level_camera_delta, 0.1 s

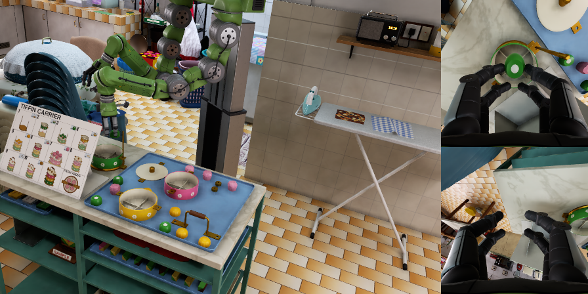R -569 686 1844, -47 85 -23, 82 33 -47, 35, tips 18 -26 147, 18 25 146, -18 25 146, -18 -26 146. L -404 784 1563, 5 100 2, 38 0 -92, 31, tips 19 23 147, 18 -23 147, -18 -14 144, -18 14 144. Base. Camera 1761, 5 46 89, 99 -11 0

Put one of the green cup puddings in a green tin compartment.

R500500500500500500501t500500500i500500500m500500500r500500500 L500557501500500501485t500494498i500509498m500500500r500500500 B500500500
